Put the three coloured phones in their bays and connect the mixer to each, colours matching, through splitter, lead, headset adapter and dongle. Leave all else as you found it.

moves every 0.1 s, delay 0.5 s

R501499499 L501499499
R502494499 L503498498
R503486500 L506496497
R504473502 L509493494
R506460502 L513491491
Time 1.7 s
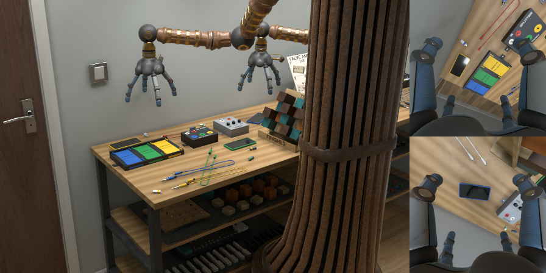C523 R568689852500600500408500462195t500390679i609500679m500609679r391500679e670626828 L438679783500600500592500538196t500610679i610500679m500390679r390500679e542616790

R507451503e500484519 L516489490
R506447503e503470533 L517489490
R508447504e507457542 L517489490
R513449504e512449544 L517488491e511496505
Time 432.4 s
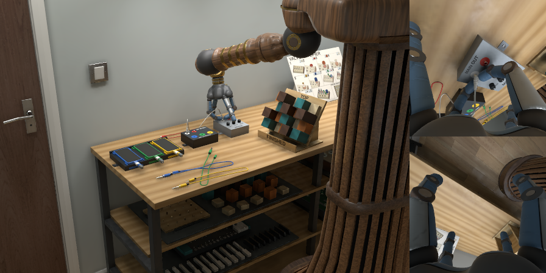C523 R721666811500600500407500462195t500390679i609500679m500609679r391500679e800605742 L521724821511597478593498537013t500517663i643500660m500484663r358500661e503629736

hold
L499500499500503500500t500497500m500503500
L499500499500506500500t500495500m500505500
L500500500500509500500t500500499m500506500e503496505
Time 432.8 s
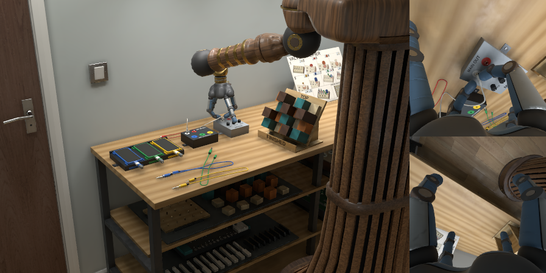C523 R721666810500600500407500462195t500390679i609500679m500609679r391500679e800605742 L521722822505599487593500537015t500517663i645500658m500483663r354500658e499628731

L500500500500510500500t500502500m500506500
L500500499500506500500m500506499
Lt500500501m500503499
Lt500497498i498500502m500503497r502500502
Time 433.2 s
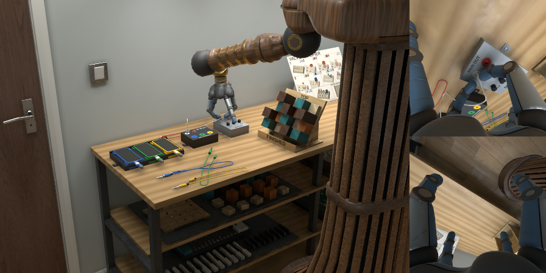C523 R721666810500600500407500462195t500390679i609500679m500609679r391500679e800605742 L521723822505599487593500536014t500516663i646500657m500483663r354500658e499628731

Lt500497500i500499500m500502500r499500500
Lt500499499m500501500
Lt500498499i498500502m500503498r502500501
Lt500497497i492500506m500505495r506500505
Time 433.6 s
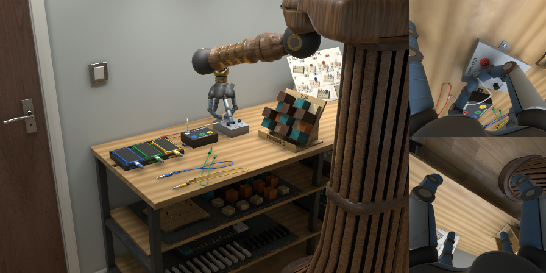C523 R721666811500600500407500462195t500390679i609500679m500609679r391500679e800605742 L521723823503599486597500524006t500516663i646500657m500490663r354500658e500627732

Lt500497498m500505496r508500507
Li492500506r506500505
Li492500506r504500503
Li492500505r503500502
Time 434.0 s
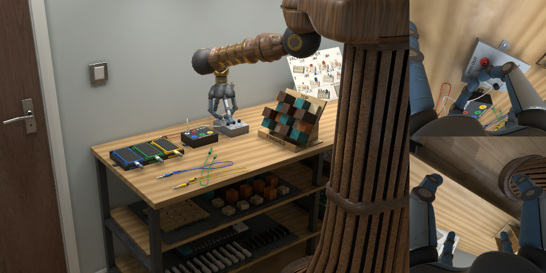C523 R721666810500600500407500462195t500390679i609500679m500609679r391500679e800605742 L521723822503599486597500524003t500514663i645500658m500492663r354500657e499627732

L500499498501500500500i492500505r503500502
L501500494505497501500i492500505r502500501
L503501489508494502500i494500504r503500502
L504501487509493502500i494500504r504500502
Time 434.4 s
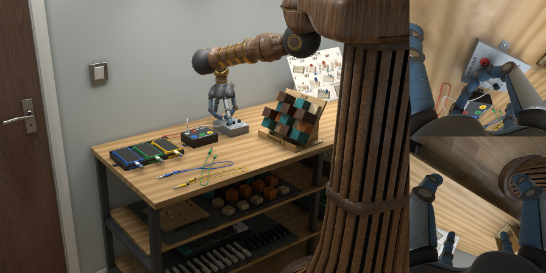C523 R721666811500600500407500462195t500390679i609500679m500609679r391500679e800605742 L521723822503599486597500524003t500515663i638500664m500492662r364500666e500627732

L504501488508494502500i495500503r504500503
L503502492
L502503496t500497498i499500500m500504497r503500502
L501502498t500499499i501500499m499501499r501500500e501499502
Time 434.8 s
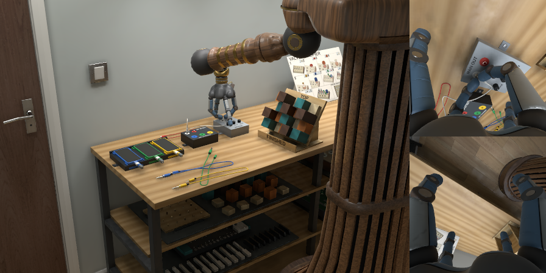C523 R721666811500600500407500462195t500390679i609500679m500609679r391500679e800605742 L521723822502599489597500526003t500515663i628500670m500492662r368500669e498628729

L501501498t500500499i502500499m499500500r499500499e501498503
L502500498t500501500m499499500r497500498
L502500497t500502500m499498500
L501501497t500503500m499497500
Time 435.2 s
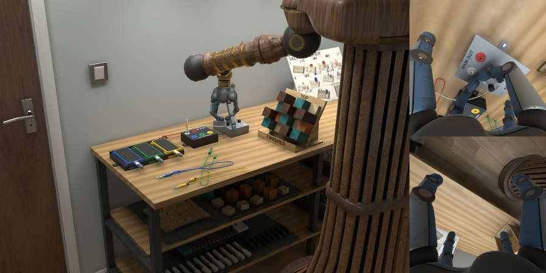C523 R721666810500600500407500462195t500390679i609500679m500609679r391500679e800605742 L522724818500600500594500534003t500515664i622500674m501492662r371500671e492630720

L501502497t500506500i504500498m500492500r497500498
Li513500492m500491500r490500493
Lt500502499i516500489r488500491
Lt500498500i515500489r489500491
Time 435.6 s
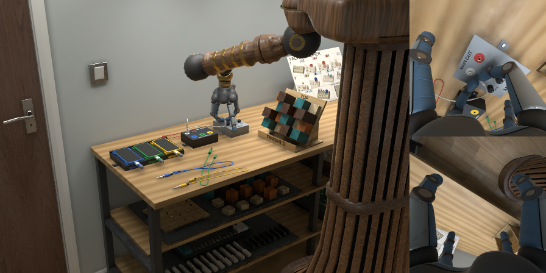C523 R721666811500600500407500462195t500390679i609500679m500609679r391500679e800605742 L523725817500600500594500533005t500516663i623500673m501491663r372500671e492630720

Lt500498500i511500491r492500493
Lr494500495
Li504500497
L499500498i502500498
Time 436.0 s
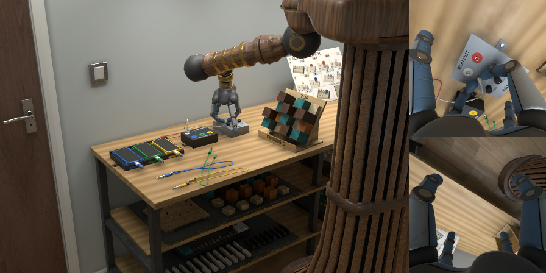C523 R721666810500600500407500462195t500390679i609500679m500609679r391500679e800605742 L524726817500600500594500534017t500521663i628500671m500485662r368500669e492630720

L500500497501504500500
L501500495501509500500
L501500494500511500500i501500499
L501501495500511500500
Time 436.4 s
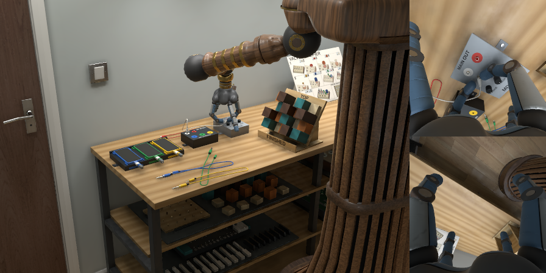C523 R721666810500600500407500462195t500390679i609500679m500609679r391500679e800605742 L524725817500600500594500534019t500520663i643500659m500481663r356500659e492630720

L500501497500507500500
L500500498
hold
hold
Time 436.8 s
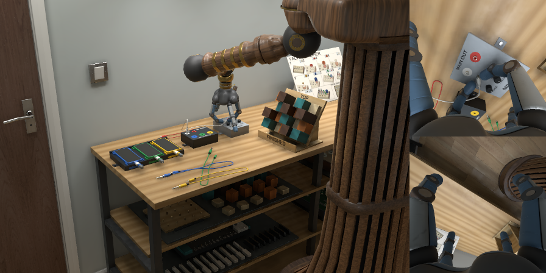C523 R721666811500600500407500462195t500390679i609500679m500609679r391500679e800605742 L524726816500600500596500527019t500520663i645500658m500481663r354500658e492631719

hold
L499501499
L499502499t500497500m500502500
L499503499t500495500m500504500
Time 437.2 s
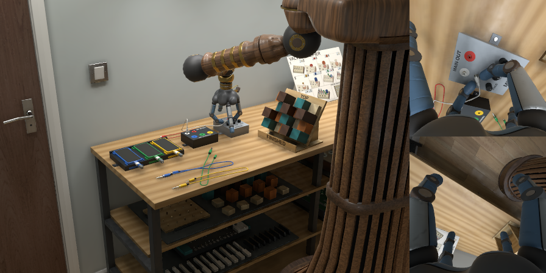C523 R721666810500600500407500462195t500390679i609500679m500609679r391500679e800605742 L524726815500600500599500517019t500519663i646500657m500481663r354500658e491630718

hold
Lt500496501m500504501
Lt500501501m500499501
Lt500498498i497500503m500504497r502500502
L500503498t500495496i494500505m500509493r506500505
Lt500493494i492500506m500512491r507500506
Lt500494496i492500506m500510493r508500506
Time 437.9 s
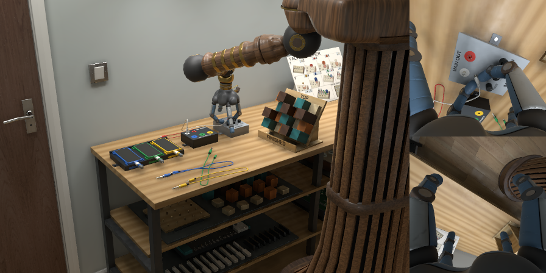C523 R721666810500600500407500462195t500390679i609500679m500609679r391500679e800605742 L524726815500600500599500517011t500514662i646500657m500484662r354500658e491631719

Lt500494497i492500506r508500506
L500501498i492500505r508500506
L500502499i492500505r508500505
Li492500505m501509494r508500505
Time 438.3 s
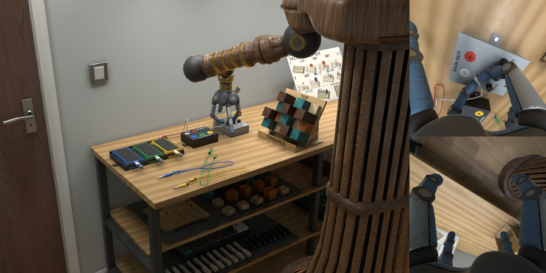C523 R721666811500600500407500462195t500390679i609500679m500609679r391500679e800605742 L524727815500600500599500517006t500512660i644500659m500487660r356500660e491631719

Li493500504r508500505
Li493500504r508500505
Li493500504r507500504
L499502498
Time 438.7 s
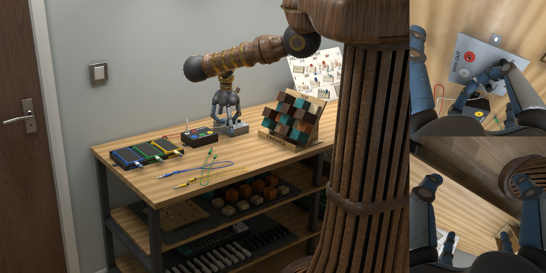C523 R721666810500600500407500462195t500390679i609500679m500609679r391500679e800605742 L524727815500600500599500517003t500511660i634500667m500488659r366500667e491631718

Li495500503
Li494500503r502500501
hold
hold
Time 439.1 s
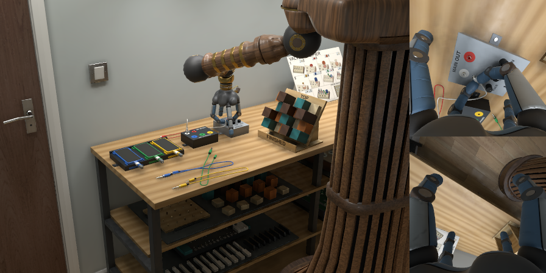C523 R721666810500600500407500462195t500390679i609500679m500609679r391500679e800605742 L524727815500600500599500517003t500511660i625500672m500488659r375500673e492631719

hold
L499498499
L499492500500501500500
L498486504500507500500
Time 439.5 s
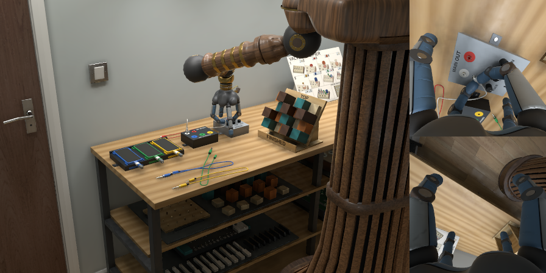C523 R721666810500600500407500462195t500390679i609500679m500609679r391500679e800605742 L524727815500600500599500517003t500511660i618500676m500488659r380500676e491631718

L497483508500513500500t500493496m502510494r501500500
L497488510500519500500
L498495510500523500500e505491514
L498500509500524500500t500493494m502512492r502500501e506492515
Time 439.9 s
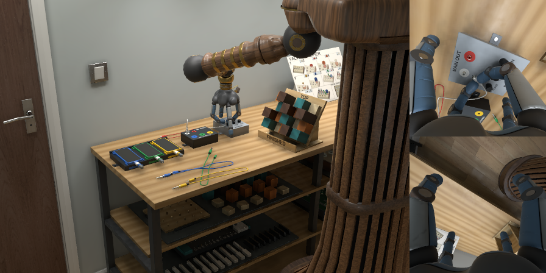C523 R721666811500600500407500462195t500390679i609500679m500609679r391500679e800605742 L524726815500600500599500517003t500511660i615500677m499488660r381500676e491631718

L497500508500524500500e506494513
L497499508500525500500e506496511
L497499508500525500500e506497510
L498500508501524500500e506497511
